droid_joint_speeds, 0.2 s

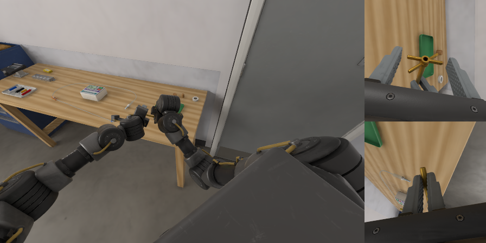R joints 26 -1 -10 105 35 -94 -83, 632 -222 142, 60 9 -80, -71 53 -47, 8. L joints 63 -1 -81 80 -15 -59 -37, 652 -159 183, 79 -38 -49, 16 -63 76, 68. Torso joints 777. Camera 117 -44 672, 57 -38 -73, -55 -83 0

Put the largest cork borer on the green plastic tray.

[-0.01, -0.01, 0.01, -0.01, 0.00, 0.01, -0.01, 1.00, 0.14, 0.00, -0.18, -0.02, -0.11, 0.04, 0.31, 0.38, 0.004]
